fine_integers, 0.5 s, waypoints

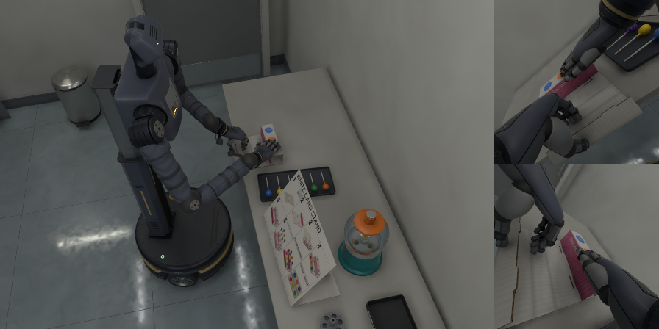R 460 30 782, 12 21 -97, 40 88 24, 30, tips 55 104 74, 27 144 97, 4 155 100, -18 145 97, -40 122 85. L 342 99 789, 2 0 -100, -97 -25 -2, 35, tips 15 -17 126, 21 -67 126, 4 -67 125, -13 -68 122, -27 -70 110. Base. Camera 539 -1342 2453, -7 63 -78, 100 4 -6
45988,3022,78209,6479,29748,3590,3049,5532,10368,7430,2671,14363,9657,434,15471,10021,-1774,14477,9723,-3985,12249,8547,34228,9924,78885,-24665,19194,-208,3471,1471,-1719,12559,2093,-6701,12553,399,-6679,12515,-1278,-6782,12180,-2733,-6953,10954,0,0,0

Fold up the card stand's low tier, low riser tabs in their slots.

45436,2111,75244,6639,30443,1578,1507,5541,10362,7432,2574,13133,10827,348,12429,12390,-1662,13988,10265,-3984,12259,8536,35076,10290,77317,-23332,17934,-2193,1827,1666,-4113,12050,2090,-6719,12557,402,-6696,12522,-1275,-6788,12177,-2741,-6968,10955,8,0,2
